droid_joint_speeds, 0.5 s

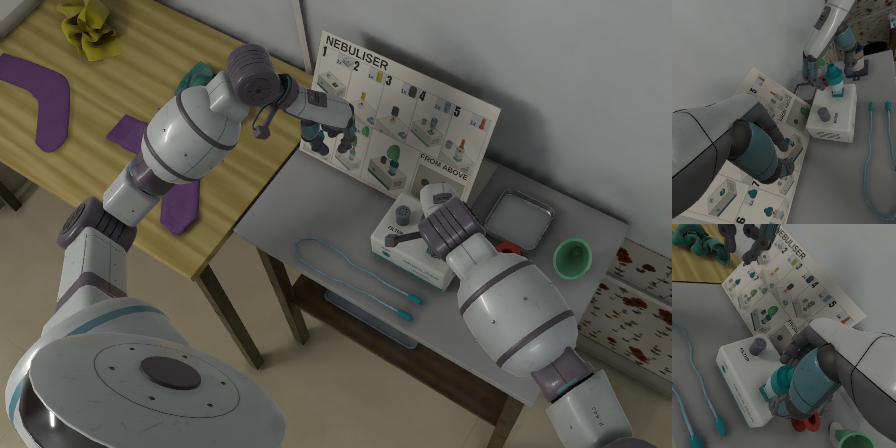R joints 94 23 -82 105 51 -66 37, 670 156 944, 1 -2 -100, 70 72 -1, 59, tips 21 18 153, 30 98 155, 6 97 155. L joints 40 51 4 112 70 -87 -14, 636 410 1008, 0 -1 -100, -82 57 0, 5, tips 21 -40 153, 24 -76 155, 9 -54 93. Torso joints 480. Base. Camera 170 -289 2220, 26 41 -88, 74 -66 -9

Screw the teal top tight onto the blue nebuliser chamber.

[0.08, -0.04, -0.01, -0.38, 1.19, 0.18, -1.95, 0.50, 0.000, 0.000, 0.000, 0.000, 0.000, 0.000, 0.000, 0.000, 0.000, 0.00, 0.00, 0.00, 0.00, 0.00, 0.00, 0.00, 0.96, 0.000, 0.000, 0.000, 0.000, 0.000, 0.000, 0.000, 0.000, 0.000, 0.000, 0.000, 0.000, 0.000]
